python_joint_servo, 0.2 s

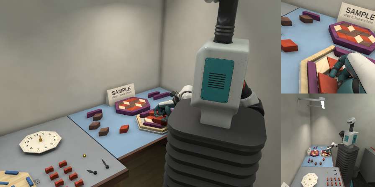R joints -40 11 138 3 -54 47, 273 -234 56, 20 37 -90, 88 -47 0, 19, tips 17 23 107, 17 69 108, 7 45 63, -10 42 56, -22 41 51. Torso joints 446. Base. Camera -64 926 730, 33 -86 -39, -93 -37 2
arm.servo_j([-0.692, 0.201, 2.405, 0.046, -0.943, 0.814])
arm.gripper.move(0.019)
arm.move_thumb(0.017, 0.023, 0.107)
arm.move_index(0.017, 0.069, 0.108)
arm.move_middle(0.007, 0.045, 0.063)
arm.move_ring(-0.010, 0.042, 0.056)
arm.move_little(-0.022, 0.041, 0.051)
torso.move(0.446)
base.move(0.000, 0.000, 0.000)

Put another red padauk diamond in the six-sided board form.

arm.servo_j([-0.690, 0.194, 2.388, 0.046, -0.927, 0.807])
arm.gripper.move(0.004)
arm.move_thumb(0.016, 0.028, 0.105)
arm.move_index(0.018, 0.063, 0.105)
arm.move_little(-0.021, 0.041, 0.051)
